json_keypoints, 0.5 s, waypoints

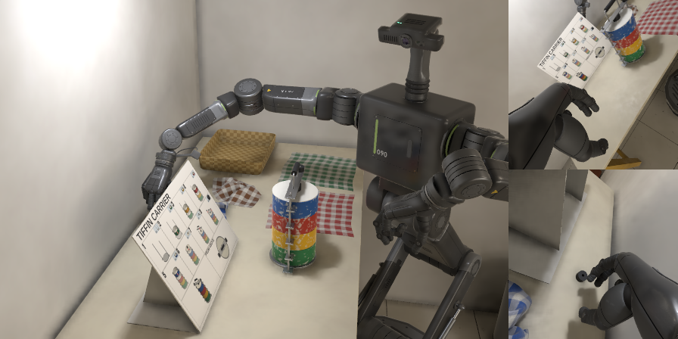R 541 -524 74, -1 1 -100, 90 44 0, 42, tips 15 19 125, 24 75 126, 6 75 126, -10 41 66, -22 39 59. L 474 290 324, 0 0 -100, -18 98 0, 45, tips 15 -17 124, 24 -77 126, 6 -77 125, -10 -40 66, -22 -39 60. Base. Camera 1332 786 954, -60 -67 -44, -74 67 0
{"right": {"points": [542.0, -524.7, 194.3, 513.6, -537.2, 74.4, 569.2, -510.3, 74.3], "thumb": [14.8, 18.5, 124.6], "index": [23.6, 75.4, 125.7], "middle": [6.2, 75.1, 125.6], "ring": [-9.9, 40.6, 65.8], "little": [-21.7, 39.4, 59.4]}, "left": {"points": [474.2, 290.1, 443.6, 468.2, 322.1, 323.7, 479.6, 258.2, 323.6], "thumb": [14.8, -16.8, 124.5], "index": [23.6, -76.5, 125.7], "middle": [6.2, -76.9, 125.3], "ring": [-9.9, -40.0, 66.3], "little": [-21.6, -38.8, 59.8]}, "base": [0.0, 0.0, 0.000]}

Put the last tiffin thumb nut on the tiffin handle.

{"right": {"points": [589.4, -490.7, 152.2, 561.9, -504.4, 32.1, 616.9, -476.9, 32.2], "thumb": [15.0, 19.2, 124.6], "index": [23.5, 74.8, 125.7], "middle": [6.1, 75.2, 125.5], "ring": [-9.9, 40.6, 65.9], "little": [-21.5, 39.4, 59.4]}, "left": {"points": [474.1, 290.4, 443.4, 468.2, 322.6, 323.4, 479.7, 258.1, 323.4], "thumb": [15.1, -16.2, 124.0], "index": [23.5, -76.7, 125.7], "middle": [6.8, -76.7, 125.4], "ring": [-9.9, -40.0, 66.1], "little": [-21.4, -38.8, 59.8]}}
